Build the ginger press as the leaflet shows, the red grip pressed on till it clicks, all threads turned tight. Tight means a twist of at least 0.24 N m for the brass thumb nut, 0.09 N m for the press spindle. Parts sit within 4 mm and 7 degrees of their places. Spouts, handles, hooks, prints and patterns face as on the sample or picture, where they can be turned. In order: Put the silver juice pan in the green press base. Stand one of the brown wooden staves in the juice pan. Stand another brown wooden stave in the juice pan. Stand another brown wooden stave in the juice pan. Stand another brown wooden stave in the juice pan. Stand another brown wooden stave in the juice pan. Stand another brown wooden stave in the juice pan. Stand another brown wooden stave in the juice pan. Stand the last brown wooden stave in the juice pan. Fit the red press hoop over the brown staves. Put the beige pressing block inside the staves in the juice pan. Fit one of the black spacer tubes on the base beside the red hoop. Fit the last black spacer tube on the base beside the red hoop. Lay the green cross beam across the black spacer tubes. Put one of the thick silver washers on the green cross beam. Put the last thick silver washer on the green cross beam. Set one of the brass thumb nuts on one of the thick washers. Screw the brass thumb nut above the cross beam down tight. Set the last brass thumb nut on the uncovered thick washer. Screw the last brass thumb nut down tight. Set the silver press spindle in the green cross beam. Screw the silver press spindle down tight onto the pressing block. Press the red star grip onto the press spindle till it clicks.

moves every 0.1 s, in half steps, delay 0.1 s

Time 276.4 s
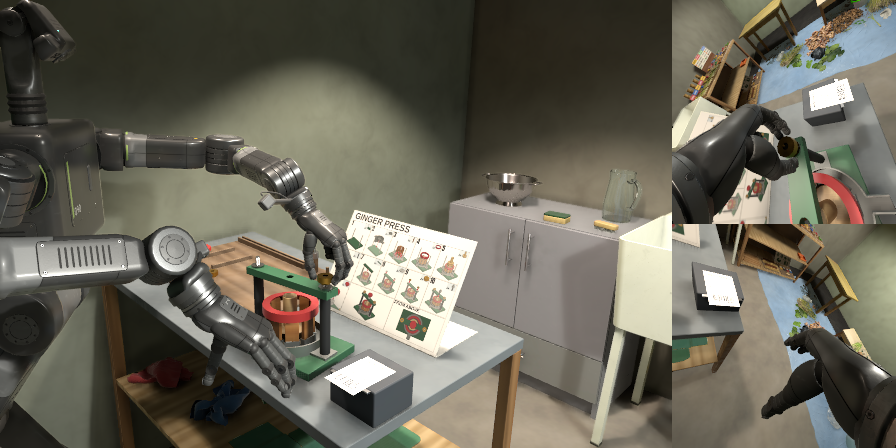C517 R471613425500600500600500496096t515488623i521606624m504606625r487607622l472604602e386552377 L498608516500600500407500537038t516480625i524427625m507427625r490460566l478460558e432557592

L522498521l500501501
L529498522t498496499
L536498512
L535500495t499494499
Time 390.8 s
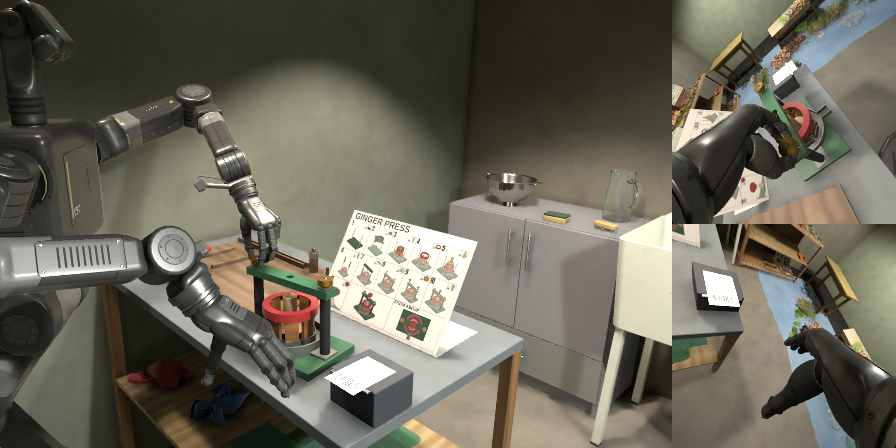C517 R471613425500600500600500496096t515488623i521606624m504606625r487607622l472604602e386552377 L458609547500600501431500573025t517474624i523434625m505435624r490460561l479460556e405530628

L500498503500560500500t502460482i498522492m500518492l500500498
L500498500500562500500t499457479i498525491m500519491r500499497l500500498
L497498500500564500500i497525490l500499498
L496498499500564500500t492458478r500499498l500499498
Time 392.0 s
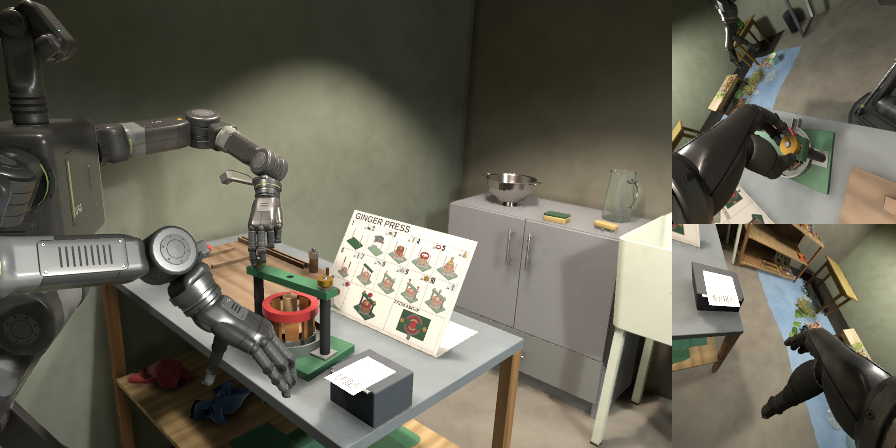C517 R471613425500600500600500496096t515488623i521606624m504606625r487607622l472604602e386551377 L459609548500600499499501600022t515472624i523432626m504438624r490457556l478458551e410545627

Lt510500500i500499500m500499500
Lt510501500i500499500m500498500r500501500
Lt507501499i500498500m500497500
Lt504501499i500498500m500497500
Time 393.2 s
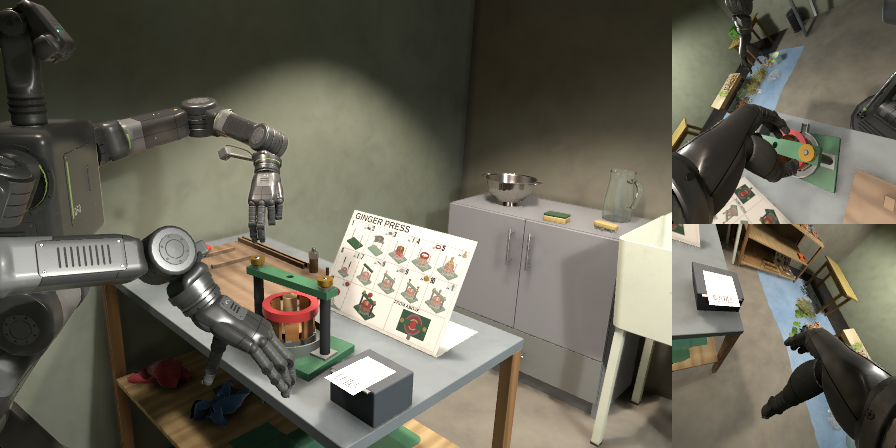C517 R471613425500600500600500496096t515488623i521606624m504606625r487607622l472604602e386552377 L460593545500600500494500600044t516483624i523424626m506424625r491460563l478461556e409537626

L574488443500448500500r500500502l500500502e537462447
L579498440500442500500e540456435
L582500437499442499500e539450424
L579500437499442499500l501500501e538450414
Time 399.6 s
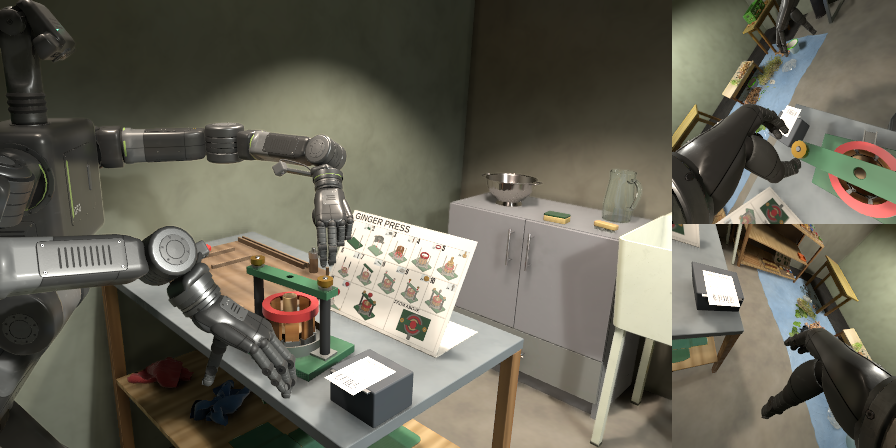C517 R471613425500600500600500496096t515488623i521606624m504606625r487607622l472604602e386551377 L497596519500600500484500599045t518483624i522422625m505424625r490459561l478460555e433548586

L488514619499474501500i501501500r500500502l500500502e461496601
Re499502499 L485536635499472501500m501500500r500500502e454508606
L486538636500472500500r500500502e447510599
L486546636501472501500r500500502l500500502
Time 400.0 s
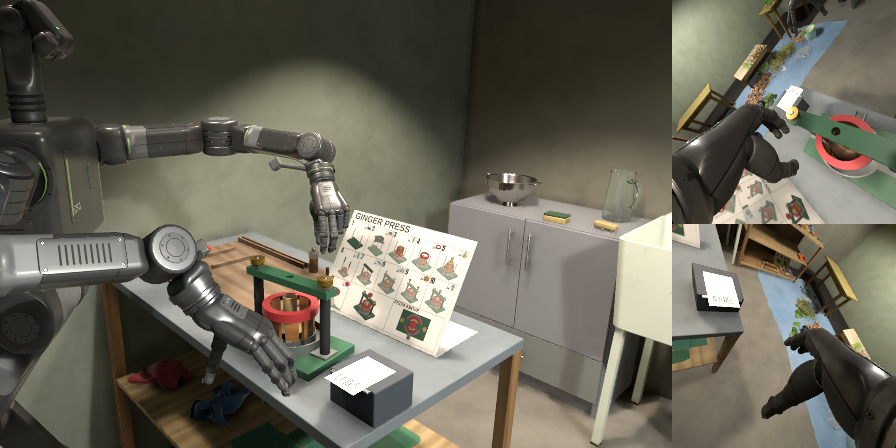C517 R471613426500600500600500496096t515488623i521606624m504606625r487607622l472604602e386551377 L495599542500600500468500595044t515483624i523423625m506424625r490460565l478461558e426547605

L487536635500470500500
L486542636500470500500
L486540639500470500500l501500501e442512566
L486538636500472500500
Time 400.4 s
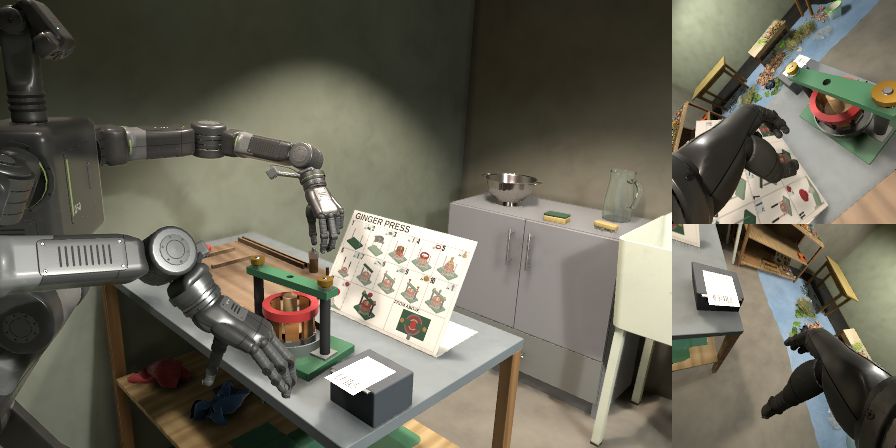C517 R471613425500600500600500496096t515488623i521606624m504606625r487607622l472604602e386551377 L493608569500600500449500586044t515483624i523423625m506424625r490459566l478461559e415551622

L486540636500472500500
L487540635500470500500
L487540637500470500500e451516536
L487540637500470500500e454514531
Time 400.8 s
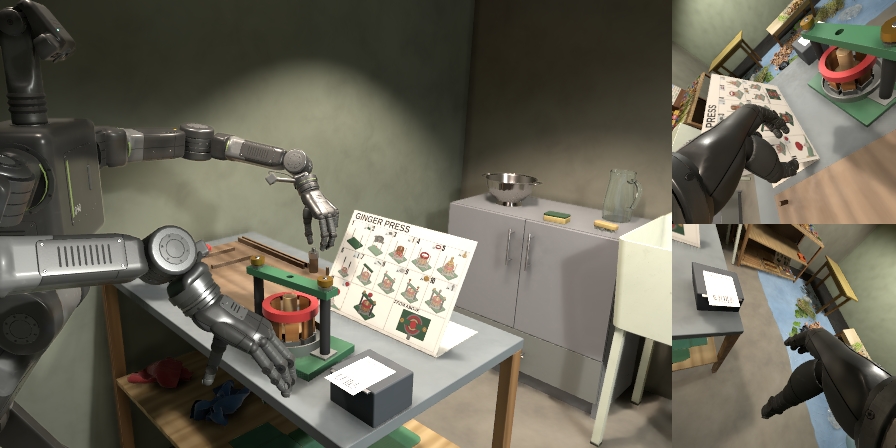C517 R471613425500600500600500496096t515488623i521606624m504606625r487607622l472604602e386551377 L490616596500600500433500574044t515483624i523424625m507424625r490459566l479461560e404554633

L487540637500470500500e464514523
L486542636501470501500
L487540635501472499500
L489540630501472499500
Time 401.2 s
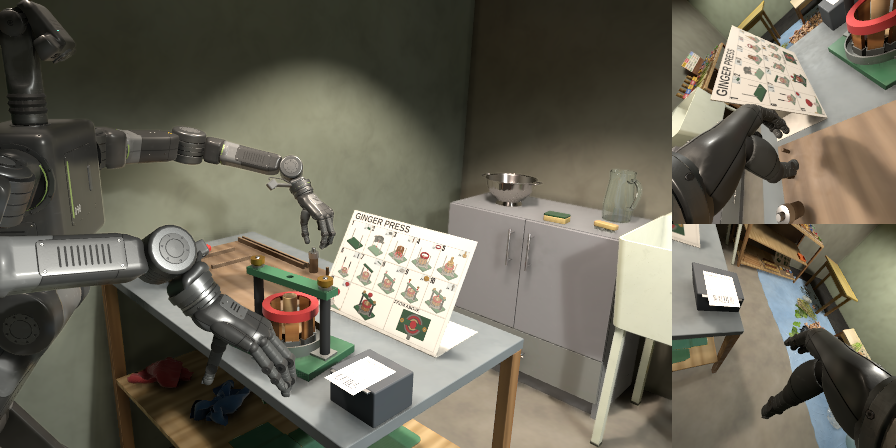C517 R471613425500600500600500496096t515488623i521606624m504606625r487607622l472604602e386552377 L488625623499600500419500558044t515483624i523424625m507424625r490459566l479461560e396558638

L489538628500472500500
L490530603500478500500
L492522572501484501500e508510491
L495510540503490500500
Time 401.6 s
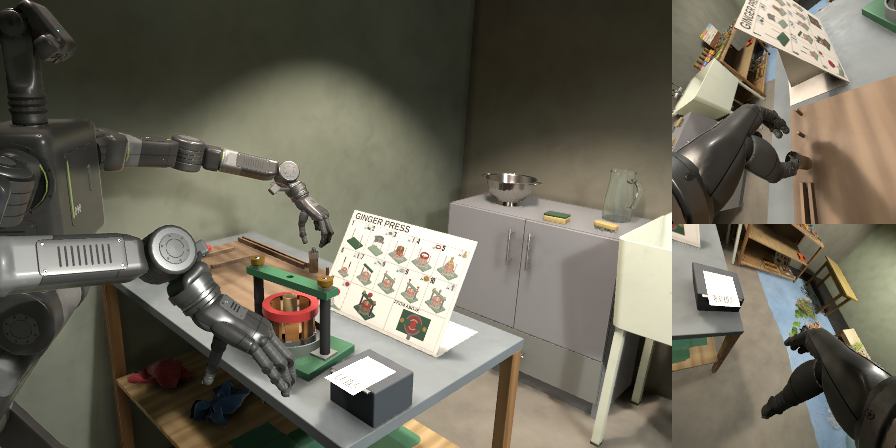C517 R471613426500600500600500496096t515488623i521606624m504606625r487607622l472604602e386552377 L486632647500600499410500544044t515483624i523424625m507424625r490459566l479461560e394563638

hold
hold
hold
hold
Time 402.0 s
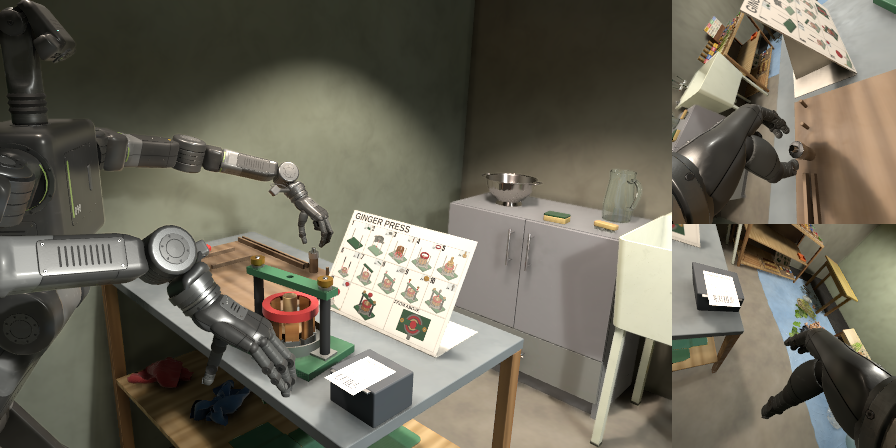C517 R471613425500600500600500496096t515488623i521606624m504606625r487607622l472604602e386552377 L485633650500600500409500541044t515483624i523424625m507424625r490459566l479461560e395564637

hold
hold
L500500497
hold
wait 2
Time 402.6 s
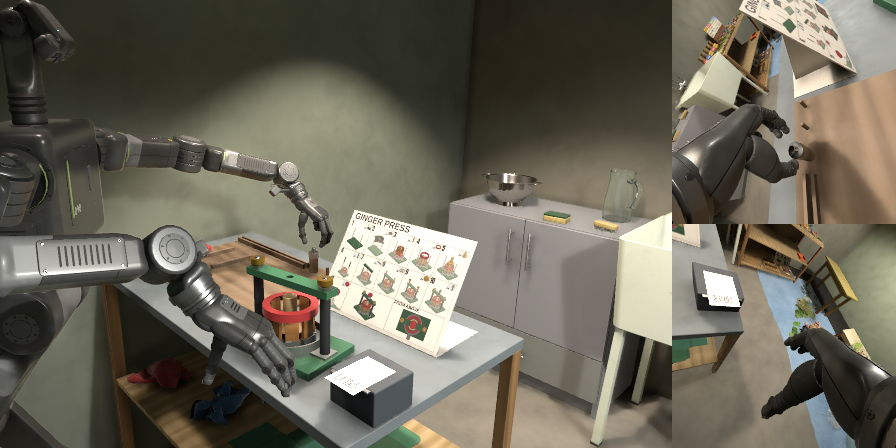C517 R471613426500600500600500496096t515488623i521606624m504606625r487607622l472604602e386552377 L485633650500600500409500541044t515483624i523424625m507424625r490459566l479461560e395564637

L500508500
L500520500
L500534500
L499540501
L500534500
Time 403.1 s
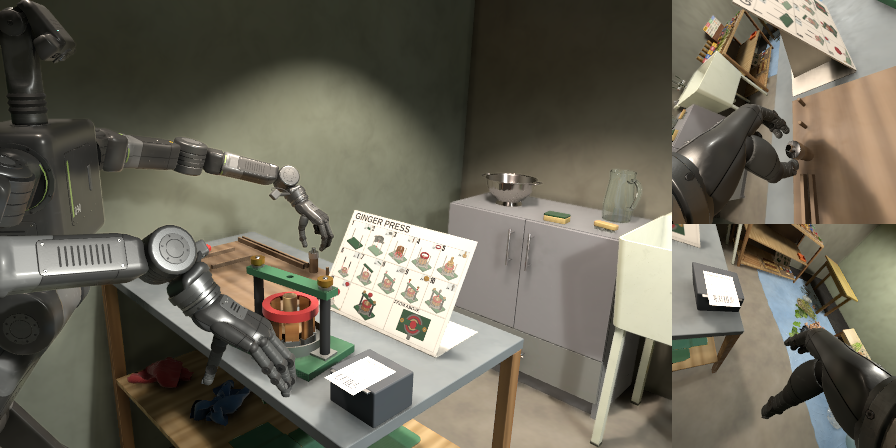C517 R471613426500600500600500496096t515488623i521606624m504606625r487607622l472604602e386552377 L486637650500600500409499541044t515483624i523424625m507424625r490459566l479461560e396566636

L499522501
L500508500499500499500
hold
hold
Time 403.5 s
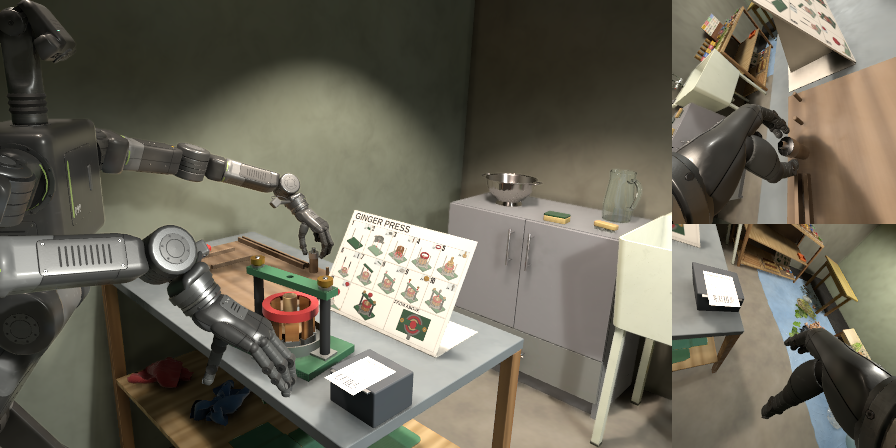C517 R471613426500600500600500496096t515488623i521606624m504606625r487607622l472604602e386552377 L486642650500600500409500541044t515483624i523424625m507424625r490459566l479461560e398569634

hold
Lt500495500i501504500m500504500
hold
Li500505500m500504500
Lt500497500i500505500m500504500
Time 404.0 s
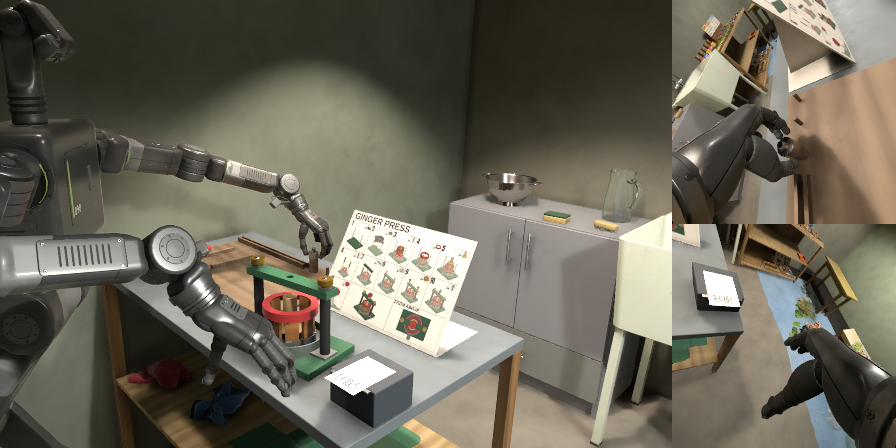C517 R471613426500600500600500496096t515488623i521606624m504606625r487607622l472604602e386552377 L486642650500600500409500541038t515480624i524426625m506426625r490459566l479461560e398570634

Lt500497500i500505500m500504500
Li500505500m500504500
Lt500497500i500505500m500504500
Lt499497500i500505500m500504500
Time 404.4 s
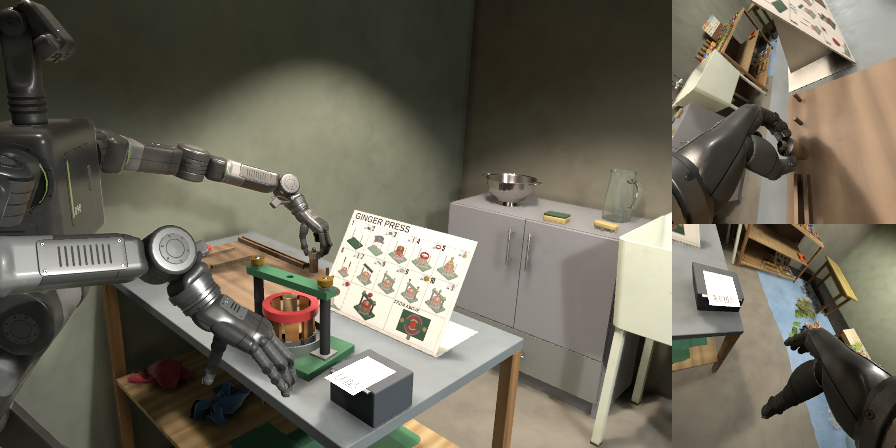C517 R471613426500600500600500496096t515488623i521606624m504606625r487607622l472604602e386552377 L486642650500600500409500541030t516477624i524432625m506431625r490459566l479461560e398569634

Lt500501500i500499500m500504500
Li500499500m500504500
Lt501494499i499503499m500501500r500500499l500500499
Lt501485497i499508498m500503498r500500497l500500497
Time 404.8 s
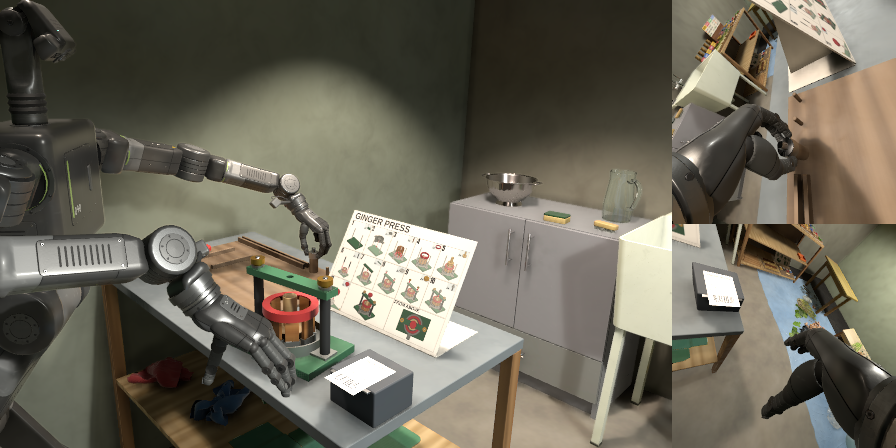C517 R471613425500600500600500496096t515488623i521606624m504606625r487607622l472604602e386552377 L486642650500600500409500541029t515478624i524433626m506434625r490459566l479461560e398569634

hold
Lt501486497i499508498m499505498r500500497
L500492500t501486497m499506498r500500497l501499498
L500482500t501485496i499509498m500507498l501499498
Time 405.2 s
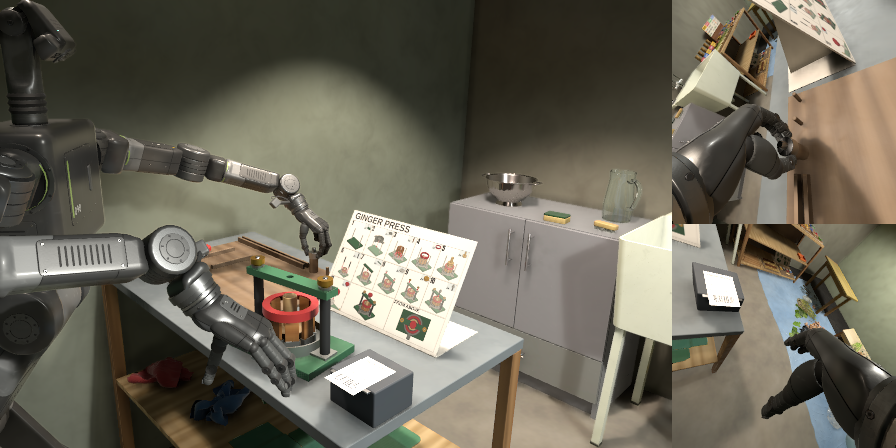C517 R471613426500600500600500496096t515488623i521606624m504606625r487607622l472604602e386552377 L486642650500600500409500541026t515475624i524434625m506434625r490460563l479461557e398569634

L499460501t501484496m500507498r500500497l501499498
L497434500i499509498r500500497l500500498
L499406499t502483495i498510497m500508497l500500498e479446525
L499386499t502480495i498511497m500509497r500499497l500500498
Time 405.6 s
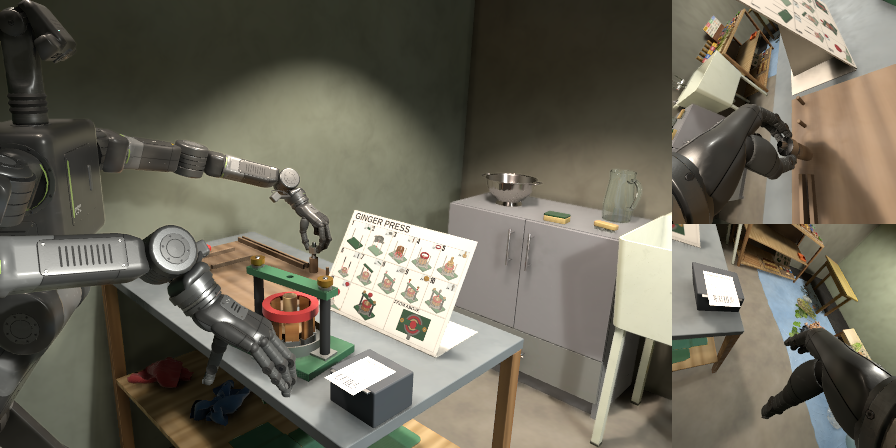C517 R471613426500600500600500496096t515488623i521606624m504606625r487607622l472604602e386552377 L486634650500600500409500541025t515475624i524435626m506434625r490460560l479460554e395563637

L498384487500498500500t502479494i498512496m500509496l500500498
L496396469499492501500l500499498
L494418436499482501500r499499498
L491442403500470500500i498511497e457452522
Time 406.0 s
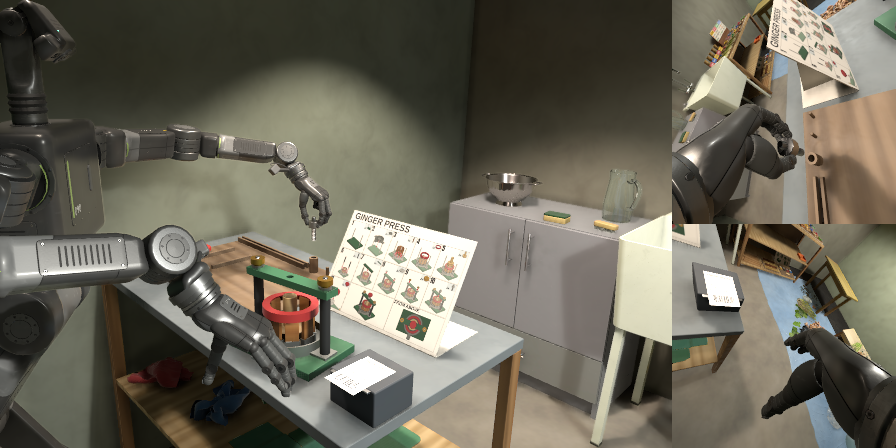C517 R471613426500600500600500496096t515488623i521606624m504606625r487607622l472604602e386552377 L486615647500600500408500539025t515475624i524435625m507435625r491459557l479459552e391555641

L489462379500462500500e468456516
L489470367500458500500e485460505
L490474363499458501500e507470496
L491470362499458499500e528470485
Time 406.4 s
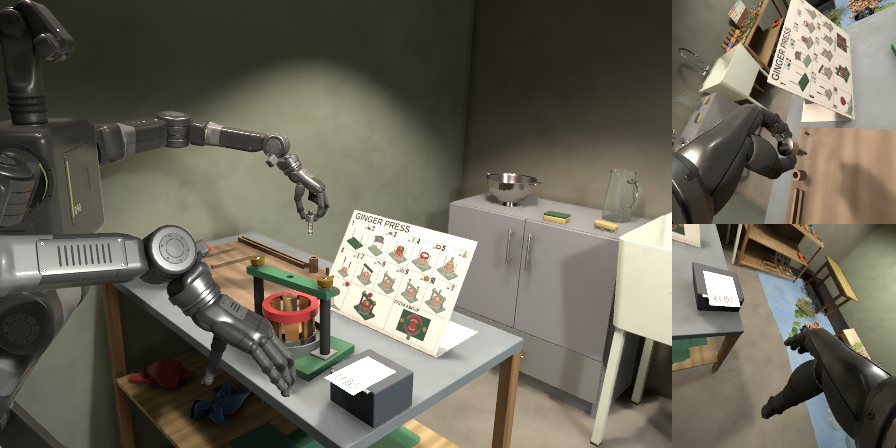C517 R471613426500600500600500496096t515488623i521606624m504606625r487607622l472604602e386552377 L484606626499600500401499517025t515474624i524435626m507435625r490458556l478459551e385546644

L490472360499458499500e545472476
L488472362500456500500e560472466
L491472362499456501500e577470452
L491472362499456501500
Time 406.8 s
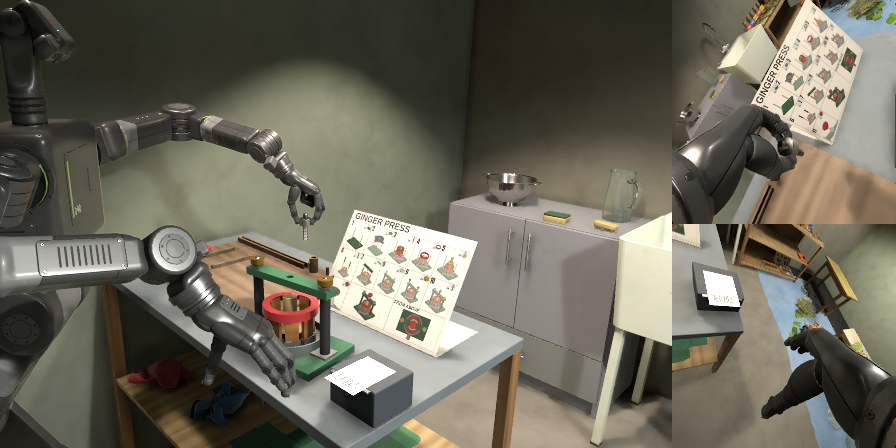C517 R471613425500600500600500496096t515488623i521606624m504606625r487607622l472604602e386552377 L482601599500600500401500488025t515474624i524435626m507435625r490458556l478459551e392541639

L490474363500456500500
L490470363499456499500
L489474364500456500500e597474390
L489474364499456501500e591470374
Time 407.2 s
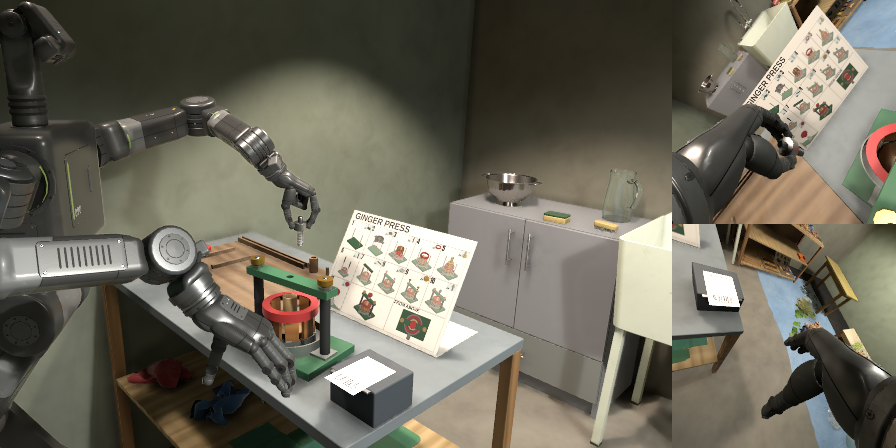C517 R471613425500600500600500496096t515488623i521606624m504606625r487607622l472604602e386552377 L481596571500600500408500460025t515474624i524435626m507435625r490458556l478459551e411536625

L489474364500456500500e580474364
L489478370500458500500e568486360
L488490386500464500500e551498374
L490512415500472500500
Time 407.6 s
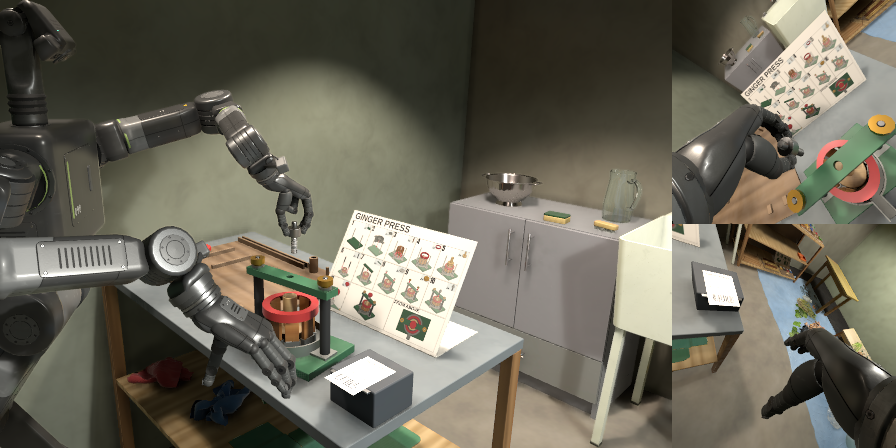C517 R471613425500600500600500496096t515488623i521606624m504606625r487607622l472604602e386552377 L479591544500600500424500434025t515474624i524435626m507435625r490458556l478459551e427531599

L492530451500484500500
L497532480499492499500t503479494i498512496m499509497r500499500
L497524497
hold
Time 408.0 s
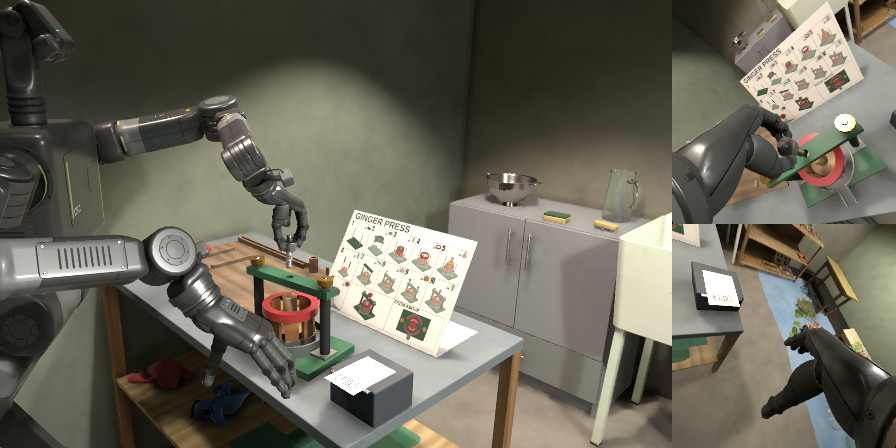C517 R471613425500600500600500496096t515488623i521606624m504606625r487607622l472604602e386552377 L478596531500600501434500425025t515474624i524435626m507435625r490458556l478459551e432534585

hold
hold
hold
L499498501
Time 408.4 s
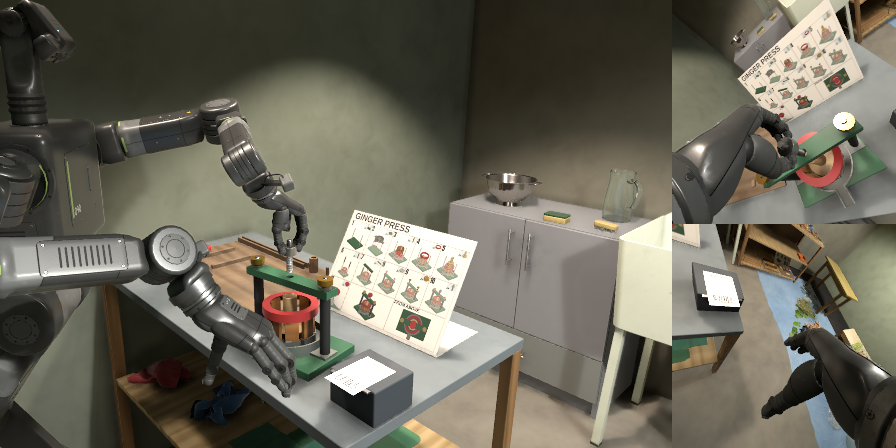C517 R471613425500600500600500496096t515488623i521606624m504606625r487607622l472604602e386552377 L478597531500600500435500424024t515475624i524435625m506435625r490457556l478459551e432535585

hold
L499500504
L499502504
L497504506499500499500
L497506506
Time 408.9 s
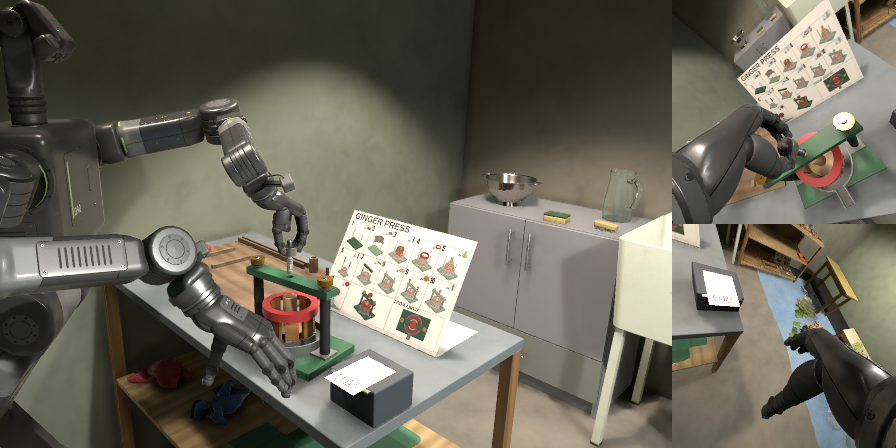C517 R471613425500600500600500496096t515488623i521606624m504606625r487607622l472604602e386552377 L478598531500600500434500424024t515475624i524435625m506435625r490457556l478459551e433535585

L496508507496500499500
L497508506
L499510504
L499510501
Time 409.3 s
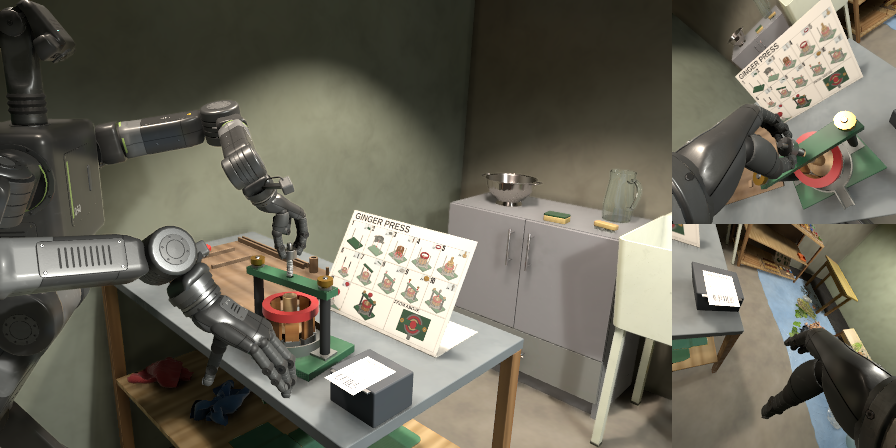C517 R471613425500600500600500496096t515488623i521606624m504606625r487607622l472604602e386552377 L478600532501600498435499424024t515475624i524435625m506435625r490457556l478459551e432537587

L499508501
L497510503
hold
hold
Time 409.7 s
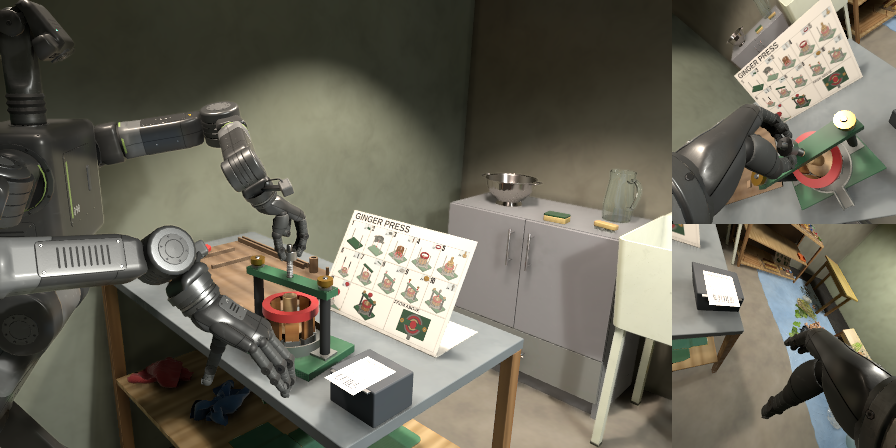C517 R471613425500600500600500496096t515488623i521606624m504606625r487607622l472604602e386552377 L478601532502600498434500424024t515475624i524436625m506435625r490457556l478459551e432537587

L500504503500532500500e493494521
L500500503500562500500
L500500503500580500500
L501500501500582500500e476496566
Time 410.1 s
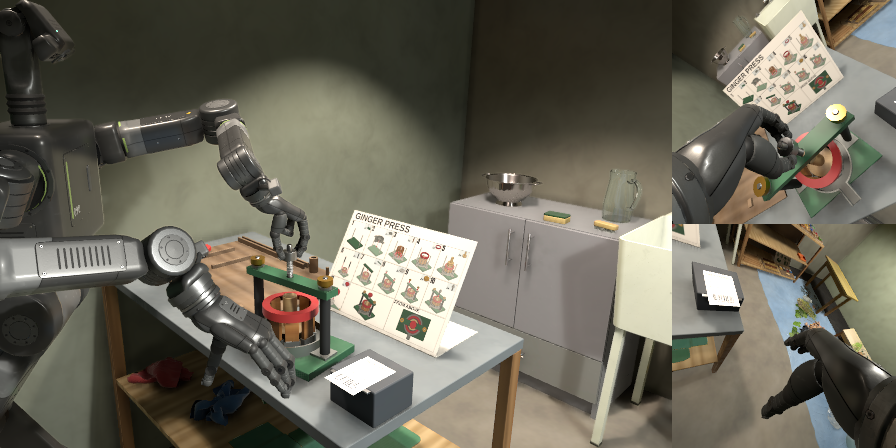C517 R471613425500600500600500496096t515488623i521606624m504606625r487607622l472604602e386552377 L478601532501600498417500444024t516475624i524436625m506435625r490457556l478459551e431536591

L501500501500584500500
L501500501500584500500e470500566
L501500501500582500500
L501500501499584499500
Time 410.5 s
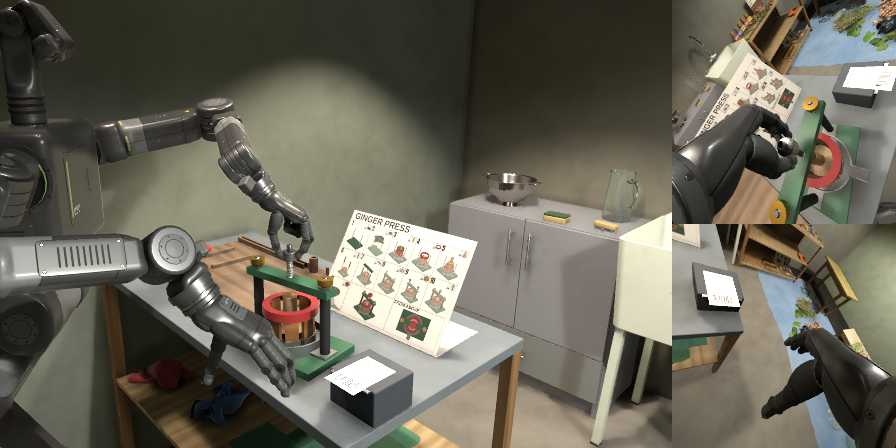C517 R471613425500600500600500496096t515488623i521606624m504606625r487607622l472604602e386552377 L478601532499600498400499497024t516475624i524436625m506436625r490457556l478459551e426536604

L503500500499584499500e474512547
L503500500497582500500
L501500499499582499500t500478494m500507498
L501500499499580499500
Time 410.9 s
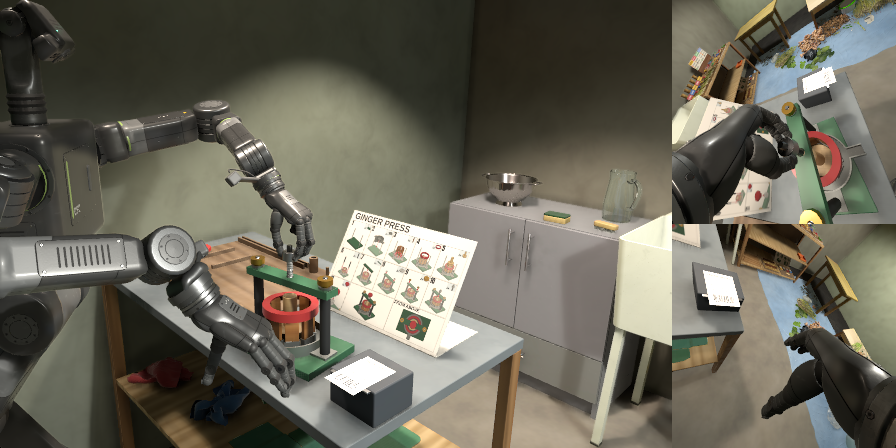C517 R471613425500600500600500496096t515488623i521606624m504606625r487607622l472604602e386552377 L478601532498600498414499551024t516475624i524436625m506436625r490457556l478459551e421538613

L501500499499578499500
L503500500499578501500
L501500499497580500500
L501500499497584500500
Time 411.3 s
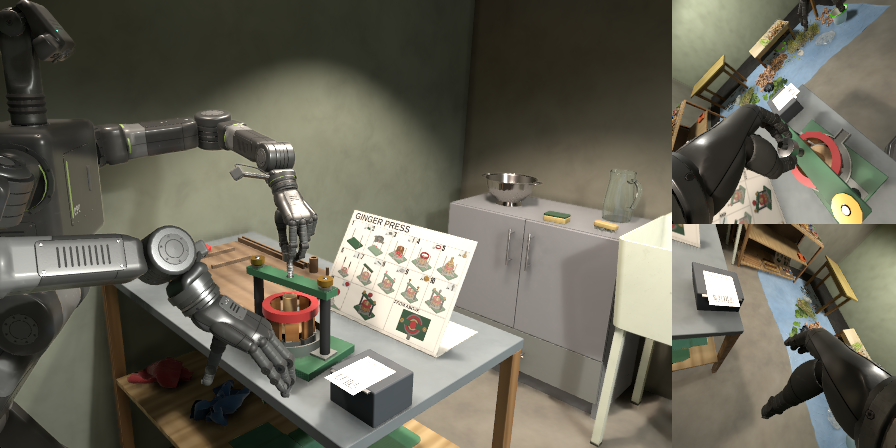C517 R471613425500600500600500496096t515488623i521606624m504606625r487607622l472604602e386552377 L478601531497600500451499587025t515475624i524436625m506436625r490457556l478459551e421544614

L501500499499584499500e526538458
L501500499499582499500
L501500499497558500500
hold
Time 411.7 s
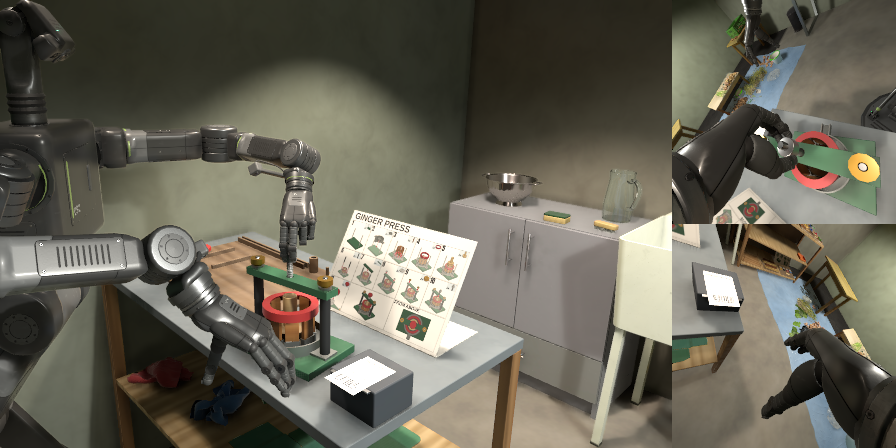C517 R471613425500600500600500496096t515488623i521606624m504606625r487607622l472604602e386552377 L478601531498600501504499600025t516476625i524436625m506436625r490457556l478459551e425552607

hold
hold
L501498499500500500500t499486496i499506498m500504498
Lt500498500i500501500m500501500
Lt500501500i500499500m500499500
